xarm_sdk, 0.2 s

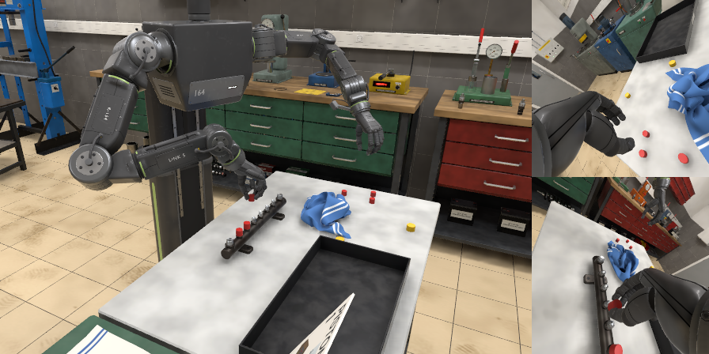R 310 -38 110, -1 0 -100, 36 93 -1, 10, tips 12 28 105, 20 51 105, 5 51 105, -8 34 48, -18 34 44. L 404 361 174, 0 0 -100, -97 26 0, 30, tips 13 -18 104, 18 -61 105, 4 -61 105, -10 -61 102, -23 -62 92. Base. Camera 1074 -710 603, -66 63 -40, 69 73 1
right.set_servo_cartesian([309.9, -37.7, 110.0, -179.6, -0.5, 158.7])
right.set_gripper_position(107)
right.move_thumb(12.5, 28.2, 104.8)
right.move_index(20.0, 51.1, 105.4)
right.move_middle(4.8, 50.9, 105.2)
right.move_ring(-7.8, 34.1, 47.7)
right.move_little(-17.7, 33.6, 43.8)
left.set_servo_cartesian([403.9, 361.3, 173.5, -179.9, 0.0, -105.0])
left.set_gripper_position(317)
left.move_thumb(12.7, -18.0, 104.4)
left.move_index(17.6, -60.6, 105.3)
left.move_middle(3.5, -60.8, 104.9)
left.move_ring(-10.4, -61.4, 102.2)
left.move_little(-23.1, -62.3, 91.9)
base.move(0.0, 0.0, 0.0)

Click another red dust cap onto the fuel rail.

right.set_servo_cartesian([330.3, -47.1, 104.6, -179.3, 0.0, 148.7])
right.set_gripper_position(0)
right.move_thumb(13.5, 38.6, 101.9)
right.move_index(19.0, 45.7, 103.7)
right.move_middle(4.8, 46.1, 103.2)
right.move_ring(-8.8, 35.1, 46.8)
right.move_little(-17.7, 34.6, 42.9)
left.move_thumb(12.6, -18.0, 103.9)
left.move_index(17.6, -61.1, 105.4)
left.move_ring(-10.4, -61.3, 102.3)
